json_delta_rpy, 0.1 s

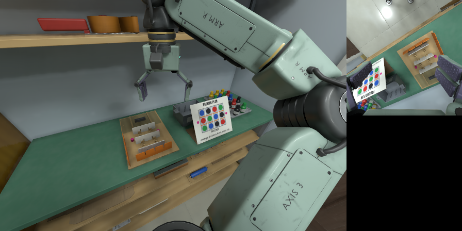R 569 71 344, 0 0 -100, 0 100 0, 120. Base. Camera 242 10 527, 80 9 -60, 11 -99 0

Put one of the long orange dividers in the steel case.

{"base": {"forward": 4.8, "left": -14.1, "turn_left": 1.6}}
